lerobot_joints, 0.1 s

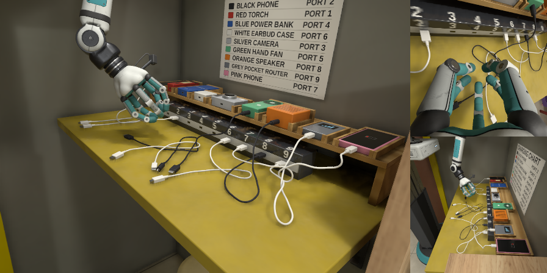R joints -23 68 129 49 -53 129, 437 -1 84, 54 -42 -73, -78 -58 -23, 32, tips 0 -24 146, 22 -7 146, 14 19 146, -14 19 146, -23 -7 146. Torso joints 964. Base. Camera 27 -681 300, 62 71 -34, 77 -64 5
{"j1.pos": -23.2, "j2.pos": 67.9, "j3.pos": 128.8, "j4.pos": 48.8, "j5.pos": -52.7, "j6.pos": 128.8, "grip.pos": 20, "thumb_x.pos": 0.0, "thumb_y.pos": -24.0, "thumb_z.pos": 146.2, "index_x.pos": 22.5, "index_y.pos": -7.2, "index_z.pos": 146.3, "middle_x.pos": 14.1, "middle_y.pos": 19.1, "middle_z.pos": 146.5, "ring_x.pos": -14.3, "ring_y.pos": 19.5, "ring_z.pos": 146.3, "little_x.pos": -23.0, "little_y.pos": -7.5, "little_z.pos": 146.5, "t1.pos": 963.7, "forward.pos": 0.0, "left.pos": 0.0, "turn_left.pos": 0.0}

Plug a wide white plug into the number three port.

{"j1.pos": -25.4, "j2.pos": 67.1, "j3.pos": 126.8, "j4.pos": 60.9, "j5.pos": -48.0, "j6.pos": 127.5, "grip.pos": 21, "thumb_x.pos": 0.0, "thumb_y.pos": -24.2, "thumb_z.pos": 146.2, "index_x.pos": 22.3, "index_y.pos": -7.1, "index_z.pos": 146.3, "middle_x.pos": 14.6, "middle_y.pos": 19.4, "middle_z.pos": 146.5, "ring_x.pos": -14.7, "ring_y.pos": 19.8, "ring_z.pos": 146.3, "little_x.pos": -23.6, "little_y.pos": -7.6, "little_z.pos": 146.5, "t1.pos": 963.7, "forward.pos": 0.0, "left.pos": 0.0, "turn_left.pos": 0.0}
